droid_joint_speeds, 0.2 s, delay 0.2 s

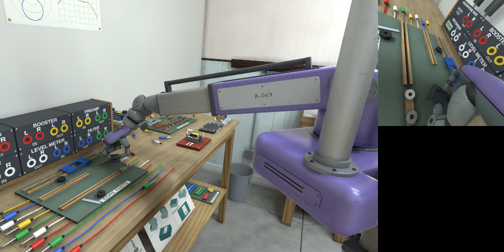R joints -36 76 186 35 -57 -68, 562 490 35, 0 0 -100, 1 100 0, 11, tips 17 26 104, 17 71 105, 7 32 72, -8 28 65, -17 31 57. Torso joints 701. Base. Camera -312 568 466, 87 -37 -32, -38 -92 5

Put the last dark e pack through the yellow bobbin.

[-0.10, -0.04, -0.056, 0.16, -0.19, -0.29, 1.00, 0.000, 0.000, 0.000, 0.000, 0.000, 0.000, 0.000, 0.000, 0.000, 0.000, 0.000, 0.000, 0.000, 0.000, 0.000, 0.000, 0.000, 0.000, 0.00]
